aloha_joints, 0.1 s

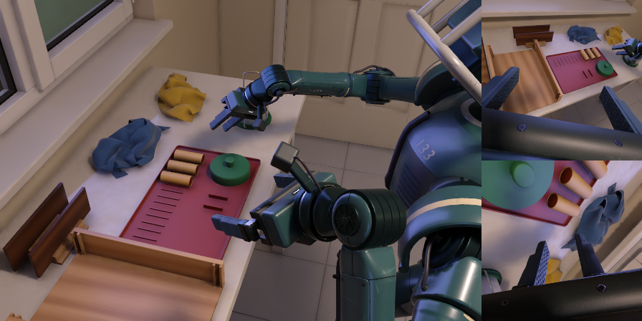R joints 48 47 -45 103 -140 71 -96, 594 -259 923, 67 5 -74, 48 73 49, 37. L joints 29 66 28 142 -84 89 28, 347 259 1188, 75 -44 -50, -48 -87 4, 110. Torso joints 368. Base. Camera 202 749 1669, 25 -74 -62, -95 -32 0
[0.514, 1.157, 0.485, 2.473, -1.472, 1.549, 0.481, 1.00, 0.836, 0.829, -0.792, 1.794, -2.441, 1.240, -1.676, 0.33, 0.368, 0.000, 0.000, 0.000]

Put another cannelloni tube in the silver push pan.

[0.514, 1.156, 0.486, 2.473, -1.472, 1.549, 0.480, 1.00, 0.934, 0.740, -0.955, 1.769, -2.499, 1.277, -1.943, 0.33, 0.368, 0.000, 0.000, 0.000]
